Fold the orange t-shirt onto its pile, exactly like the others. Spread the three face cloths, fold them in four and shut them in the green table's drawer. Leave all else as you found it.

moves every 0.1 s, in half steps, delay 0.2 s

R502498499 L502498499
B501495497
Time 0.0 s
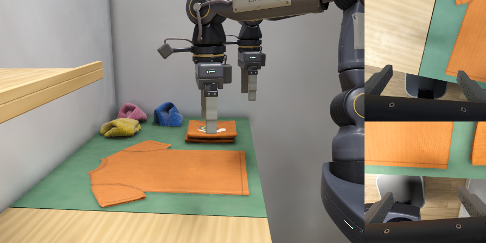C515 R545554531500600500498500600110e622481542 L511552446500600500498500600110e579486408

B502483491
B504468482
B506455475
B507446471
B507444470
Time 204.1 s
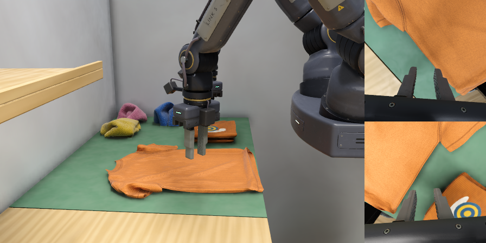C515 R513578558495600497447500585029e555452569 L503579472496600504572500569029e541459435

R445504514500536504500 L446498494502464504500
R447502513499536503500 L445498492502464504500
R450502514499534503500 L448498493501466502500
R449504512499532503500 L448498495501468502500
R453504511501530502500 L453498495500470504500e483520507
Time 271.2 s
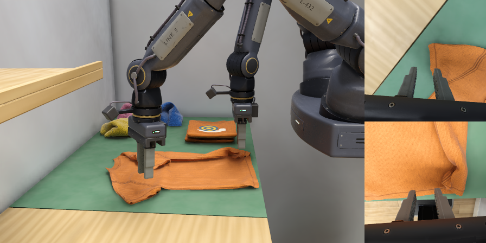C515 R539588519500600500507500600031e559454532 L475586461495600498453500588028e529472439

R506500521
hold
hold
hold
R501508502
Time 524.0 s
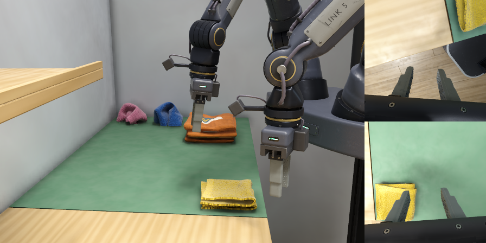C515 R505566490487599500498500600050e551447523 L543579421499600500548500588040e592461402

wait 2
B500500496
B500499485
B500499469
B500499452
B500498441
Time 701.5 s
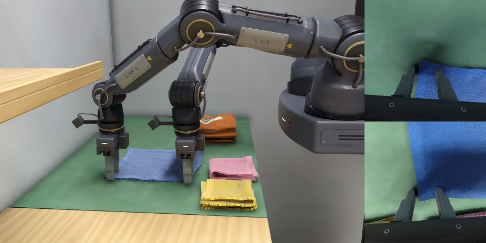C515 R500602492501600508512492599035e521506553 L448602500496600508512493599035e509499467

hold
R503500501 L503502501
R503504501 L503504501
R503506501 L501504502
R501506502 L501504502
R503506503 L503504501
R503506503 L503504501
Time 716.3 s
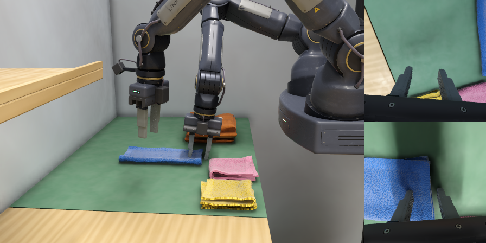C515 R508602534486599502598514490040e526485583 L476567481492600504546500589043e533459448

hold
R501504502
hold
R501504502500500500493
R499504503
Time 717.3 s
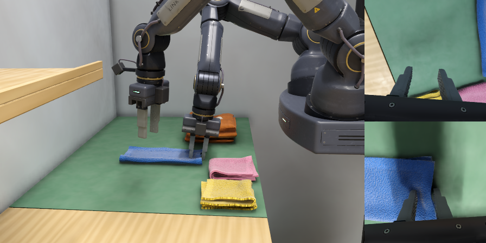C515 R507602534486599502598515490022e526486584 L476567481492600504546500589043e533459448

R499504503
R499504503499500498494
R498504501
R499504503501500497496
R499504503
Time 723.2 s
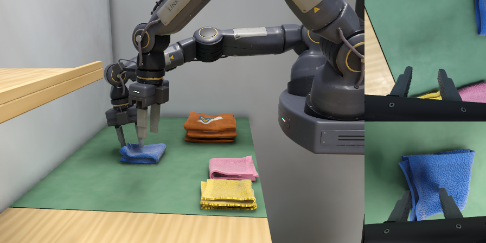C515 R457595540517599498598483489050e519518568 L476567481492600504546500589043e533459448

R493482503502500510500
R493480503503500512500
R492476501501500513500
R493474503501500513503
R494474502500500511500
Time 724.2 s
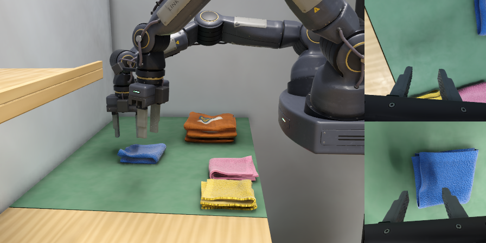C515 R454586541500600500599500488057e520505577 L476567481492600504546500589043e533459448

R527482498501500502500
R528484500
R526486500499500503500
R519490499
R511494500
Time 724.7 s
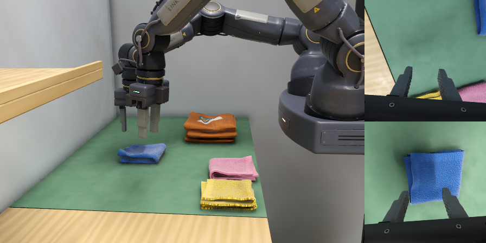C515 R460581540497600501599503488057e522497583 L476567481492600504546500589043e533459448

hold
hold
hold
R504512500
R509528501499500498500
R513542501
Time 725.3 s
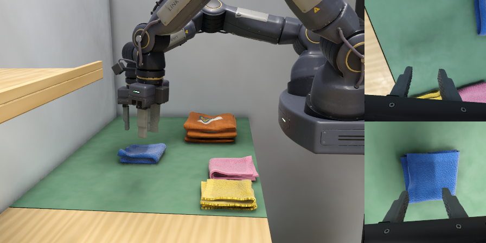C515 R462581540497600500599503488057e523495585 L476567481492600504546500589043e533459448

R513546501501500497500
R513548501501500497500
R513546499e492528490
R512538502499502498500e494520491
R509526501
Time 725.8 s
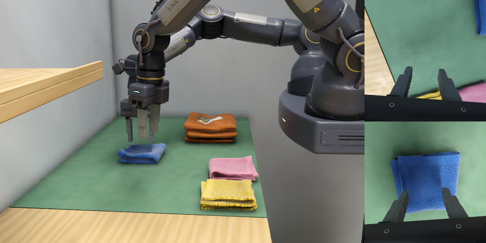C515 R464591540499600501599501488057e522501584 L476567481492600504546500589043e533459448

R505514502499500498500
hold
R502500499
hold
hold
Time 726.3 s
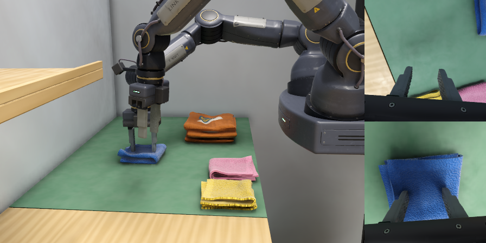C515 R466598540501600500599499488057e521504584 L476567481492600504546500589043e533459448

hold
R503502501
R503504501
R503504501
R500502500
R500504500
R503504501
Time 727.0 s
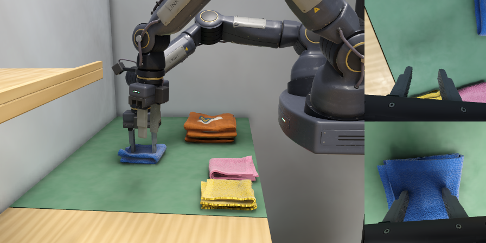C515 R466599540501600500599500488057e521504583 L476567481492600504546500589043e533459448

R503502501
R503502501
R504502500
R513502501
R525502503
R534502504
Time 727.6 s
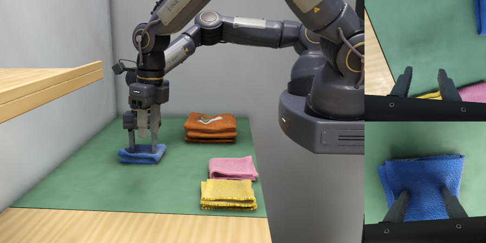C515 R466600540500600500599500488057e521505583 L476567481492600504546500589043e533459448

R536502503
R534502504
R534504504
R534504504
R535502505
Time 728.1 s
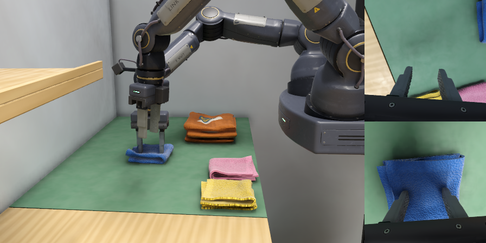C515 R473600541500600500599500488057e522501587 L476567481492600504546500589043e533459448

R535502505
R534502504
R534504504
R534504504
R535502505
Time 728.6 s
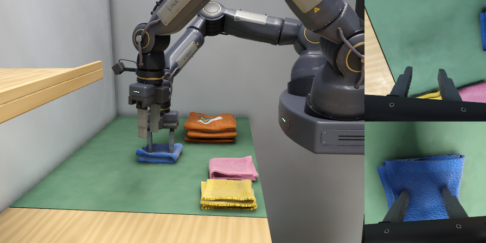C515 R480600541500600500599500488057e523497590 L476567481492600504546500589043e533459448

R536502505
R534504504
R534504504
R534502504
R536502503
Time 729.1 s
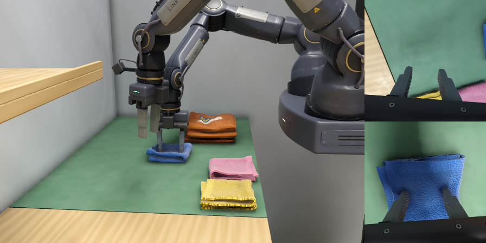C515 R488600542500600500599500488057e525494592 L476567481492600504546500589043e533459448

R536504505
R535504505
R534502504
R534502504
R534504504
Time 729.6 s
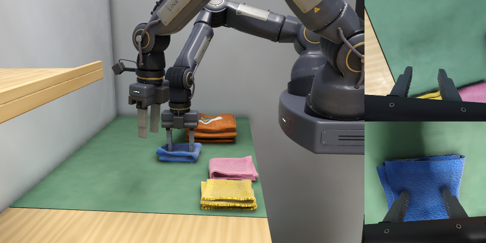C515 R496600542500600500599500488057e526490594 L476567481492600504546500589043e533459448

R536504505
R536502505
R536502503
R534504504
R534504504
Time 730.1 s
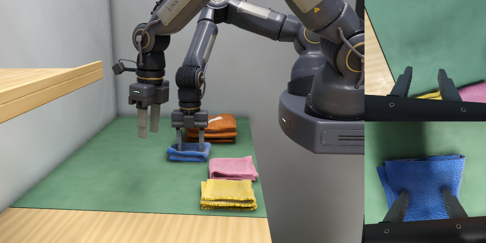C515 R503600543500600500599500488057e528487595 L476567481492600504546500589043e533459448

R534502504
R536502503
R536504505
R532504504
R523502504
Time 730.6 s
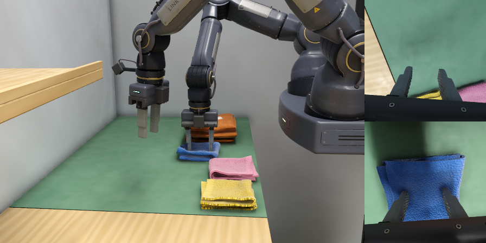C515 R511600544500600500599500488057e529484594 L476567481492600504546500589043e533459448

hold
hold
hold
R505480502500500500497
R506456504500500500493
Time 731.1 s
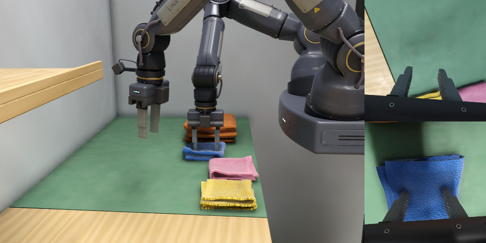C515 R515600544500600500599500488057e529483594 L476567481492600504546500589043e533459448

R508438514502500506500
R510430524503500512488
R512430534502500516500
R512440536501500519500
R510464524501500513500
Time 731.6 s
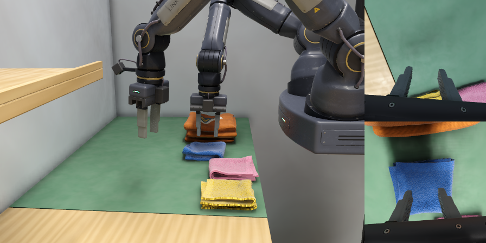C515 R516586547494600501599506488044e536473597 L476567481492600504546500589043e533459448

hold
hold
hold
R503498501501500502500
B495504499
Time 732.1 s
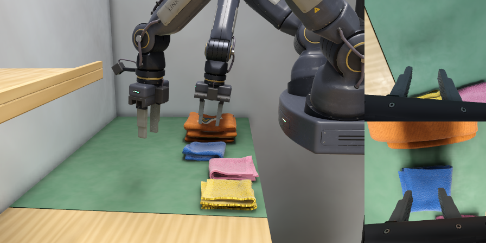C515 R518580552487599502598513488044e543464600 L476567481493600504546500589043e533459448

B485510499
B474517499
B465523499
R503498497 B458528499
B451533498
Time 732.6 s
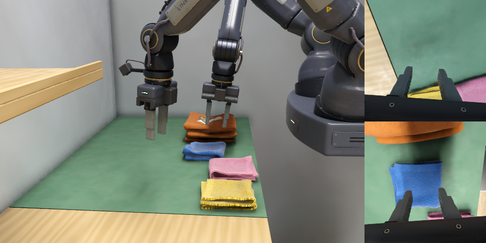C515 R525580546486599502598514488044e549463596 L483567476492600504546500589043e538459443

B447535498
B446536498
B446536498
B450534498
L499500503 B453531498
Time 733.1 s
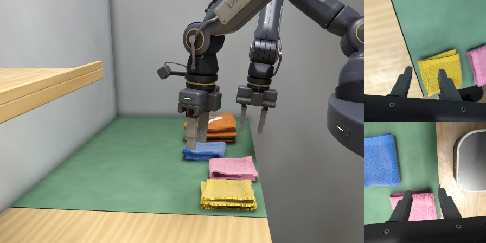C515 R550580526486599502598514487044e573464576 L507567455492600504546500589043e562459424

B461526499
B469521499
B480514499
B491506499
hold
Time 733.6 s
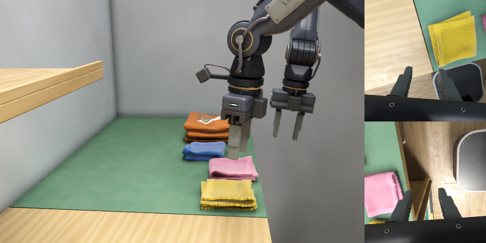C515 R569580509486599502598514487044e594464558 L526567439492600504547500588043e582459406

hold
hold
hold
hold
hold
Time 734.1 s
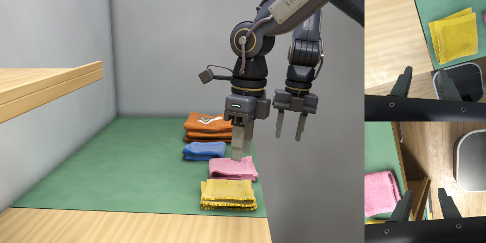C515 R570580509486599502598514487044e596464557 L527567439493600504547500588043e583459405

R502508514500500506500
R503518529500500515500
R506524541499498520500
R507528545500498522497
R507532549501498523500
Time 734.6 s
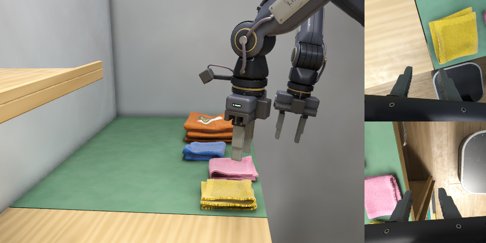C515 R570583513479598502597521487044e597463557 L527567439493600504547500588043e584459405

R507534553500498526500
R507534553500498528500
R506532552500498528500e508580583
R504532546500496528500e513584581
R501532545500496528500
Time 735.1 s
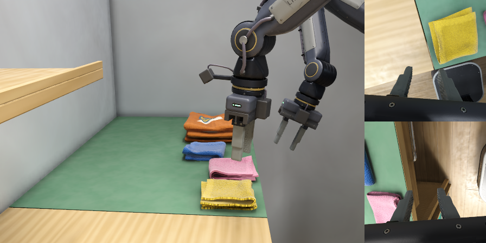C515 R572592526458591502590542489041e597473569 L527567439493600504547500588043e584459405

R501532540500498528500
R501532540500498528500
R499534541501498530500
R498536542501498530497
R499536539501496530500
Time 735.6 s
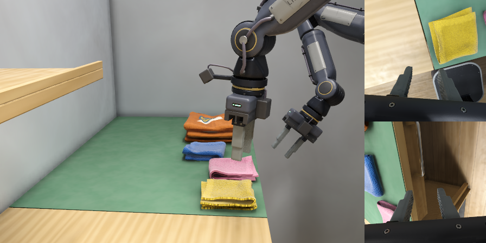C515 R572601538437578501577563491041e602494588 L527567439493600504547500588043e584459405

R500534537501496530500
R499530535500498526500
R499526529501498523500
R499522524501498519500
R500516517501498513500
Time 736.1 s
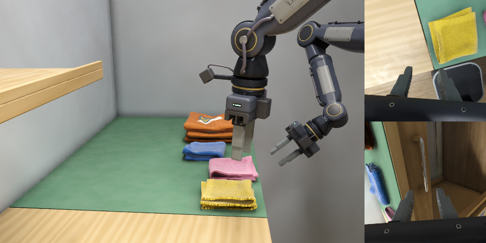C515 R571610549420560500560580492038e614515600 L527567439492600504547500588043e584459405

R499508509500500506500
hold
hold
hold
hold
hold
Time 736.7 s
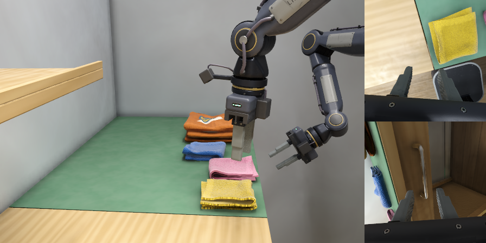C515 R571613552415553500553585493038e619522602 L527567439493600504547500588043e584459405

R503498497
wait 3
R483508500501498502494
R465518503501498502489
R458522504
R465518505
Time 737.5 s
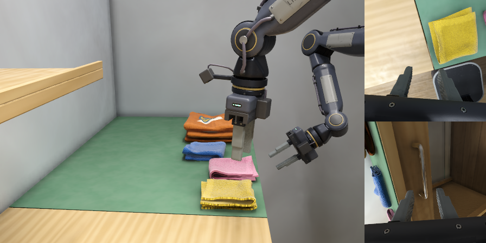C515 R570614552415553500553585494038e619523601 L527567439492600504547500588043e584459405

R481510501
hold
hold
R503498501
hold
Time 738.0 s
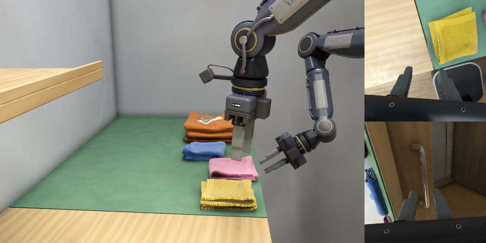C515 R562618552415553499552585494027e616525599 L527567439492600504547500588043e584459405

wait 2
R499500498
R496502500
R492504501
R490504502
R491504499
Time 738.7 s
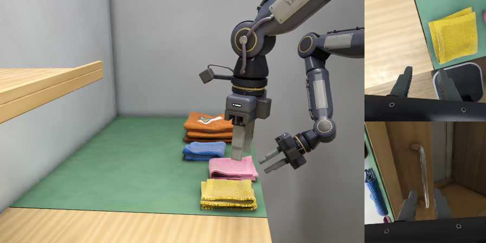C515 R562618552415553499553585494027e615525599 L527567439492600504547500588043e584459405

R491504499
R491504499
R492504501
R492506501
R492506501
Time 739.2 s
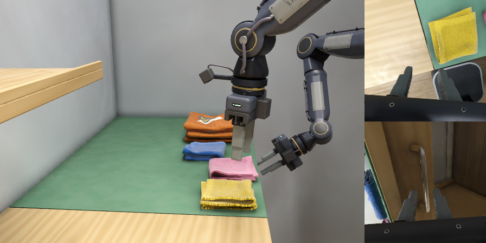C515 R559620553415553499552585494027e614526599 L527567439493600504547500588043e584459405

R491504499
R493504499
R494504500
R492504501
R492504501
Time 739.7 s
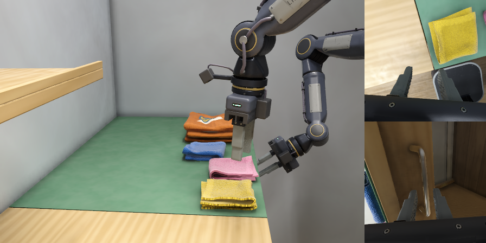C515 R556621553415553499552585494027e613527598 L527567439492600504547500588043e584459405

R491506499
R492504501
R492504501
R494504500
R496502500
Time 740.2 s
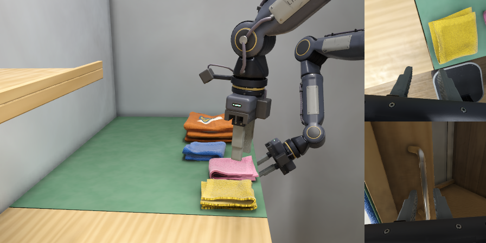C515 R554623553415553499553585494027e612528597 L527567439493600504547500588043e584459405

hold
hold
R502498499500500500495
hold
hold
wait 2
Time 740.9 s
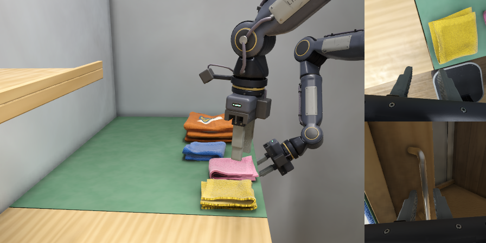C515 R553624554415553499553585494027e612528597 L527567439492600504547500588043e584459405

hold
R501500497500500500495
hold
hold
R500498500501500502494
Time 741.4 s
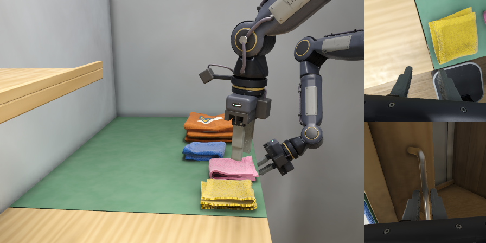C515 R553624554415553499553585494017e612528597 L527567439492600504547500588043e584459405

hold
hold
R502498499500500500497
hold
R502498499500500500495
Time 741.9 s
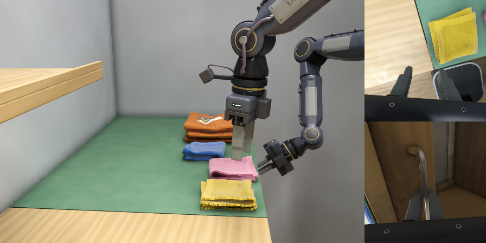C515 R552624554415552499552585494011e612529597 L527567439493600504547500588043e584459405

hold
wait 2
R504498498
R510498498
R516498498
R523498497
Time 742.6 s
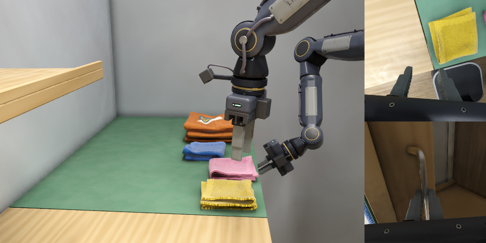C515 R552624554415552499552585494010e612528597 L527567439493600504547500588043e584459405

R524498497
R526498496
R526498496
R526498496
R529498497
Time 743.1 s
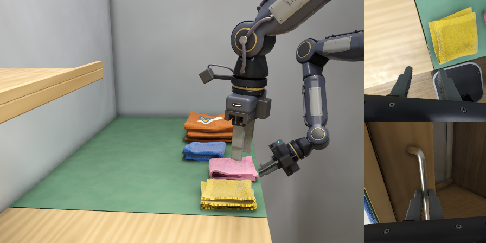C515 R558624553415552499552585494010e614529598 L527567439493600504547500588043e584459405

R531498496
R533498495
R533498495
R535498495
R535498495499502498500
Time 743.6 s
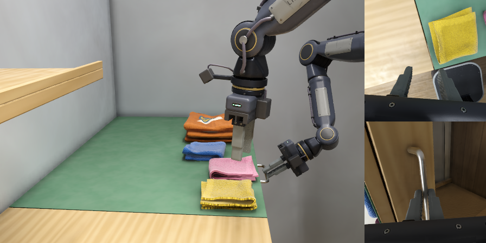C515 R565624552415552499552585494010e617531599 L527567439493600504547500588043e584459405

R535498495
R535496495
R535496495
R535496495
R533496495
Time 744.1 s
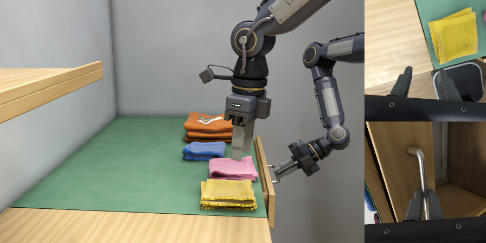C515 R574624551415553500553585494010e621533601 L527567439493600504547500588043e584459405

R535496495
R535496495
R533496495
R531496496
R531496496
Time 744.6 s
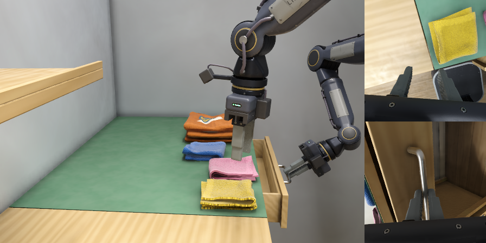C515 R582624550415553500553585494010e625535602 L527567439493600504547500588043e584459405

R531496496
R528496495
R526496496
R524496497
R523496497
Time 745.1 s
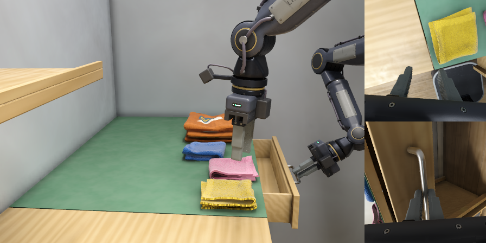C515 R589624549415553500553585494010e629537603 L527567439493600504547500588043e584459405

R521496498
R518496497
R516496498
R512496497
hold
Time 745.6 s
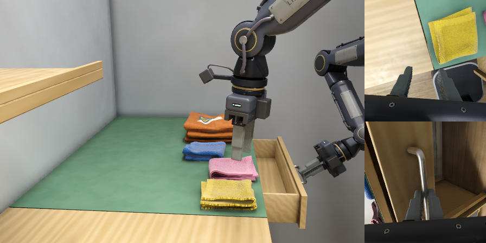C515 R594624549415553500553585494010e632539604 L527567439493600504547500588043e584459405

hold
R504496498
R508496499
R512496497
R514496498
R516496498
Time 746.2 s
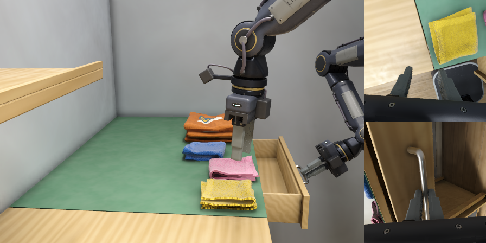C515 R595624549415553500553585494010e633539604 L527567439493600504547500588043e584459405

R516496498
R514496497
R514496497
R516496498
R516496498
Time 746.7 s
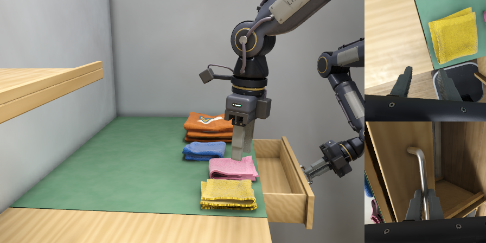C515 R598624548415553500553585494010e635540604 L527567439493600504547500588043e584459405

R514496497
R514496497
R516496496
R516496498
R516496496
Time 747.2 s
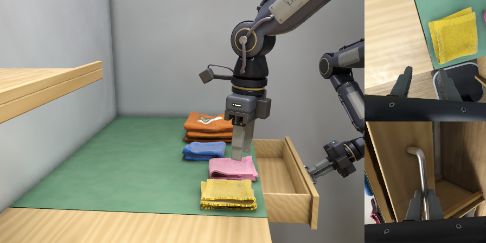C515 R601624548415553500553585494010e637541604 L527567439493600504547500588043e584459405

R516496496
R516496496
R516496496
R514496497
R514496497
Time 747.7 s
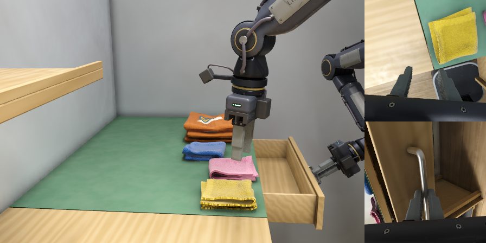C515 R604624547415553500553585494010e639542604 L527567439493600504547500588043e584459405

R516496496
R516496496
R516496496
R516496496
R516496496
